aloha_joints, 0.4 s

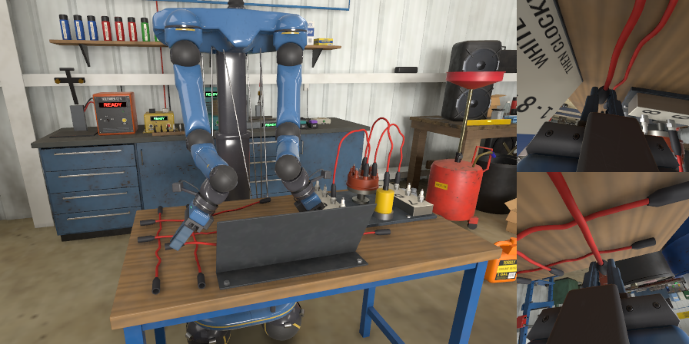R joints -6 28 62 -39 -93 -81, 601 -302 68, 1 -62 -78, 100 -6 6, 18. L joints -20 31 59 -33 -93 -78, 615 148 69, 13 54 -83, -99 15 -6, 18. Torso joints 760. Base. Camera 1416 -288 515, -92 25 -30, 26 96 0
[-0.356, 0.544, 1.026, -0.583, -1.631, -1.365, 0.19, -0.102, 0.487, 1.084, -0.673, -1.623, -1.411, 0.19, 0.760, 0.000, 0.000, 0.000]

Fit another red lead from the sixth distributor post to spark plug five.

[-0.309, 0.422, 1.551, -0.548, -1.748, -1.362, 0.00, -0.132, 0.398, 1.567, -0.623, -1.752, -1.412, 0.00, 0.760, 0.000, 0.000, 0.000]
